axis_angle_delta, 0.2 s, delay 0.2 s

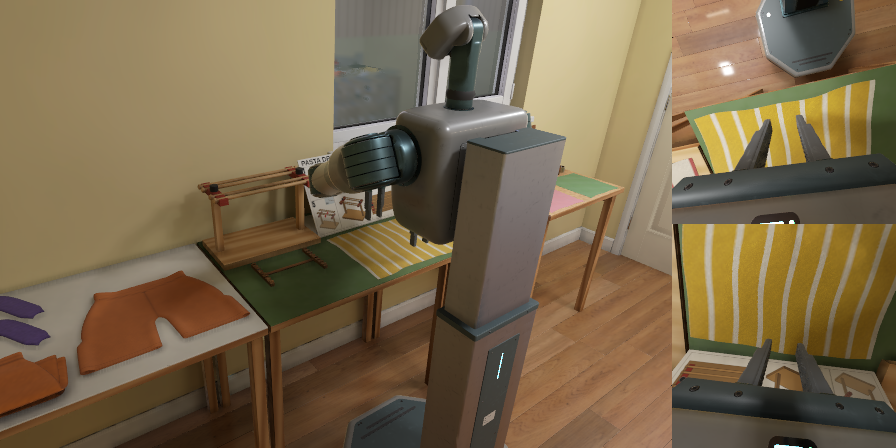R 601 -227 842, 0 1 -100, 2 100 1, 43. L 336 -215 852, 0 1 -100, 8 100 1, 43. Base. Camera -695 867 1622, 73 -52 -44, -57 -82 2

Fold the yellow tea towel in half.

right position: 0.0 0.0 -0.9; rotation: 0.04 -0.15 -0.99 1.5
left position: -0.2 -0.4 -1.6; rotation: -0.22 0.11 0.97 2.2
base: 0.0 0.0 0.0
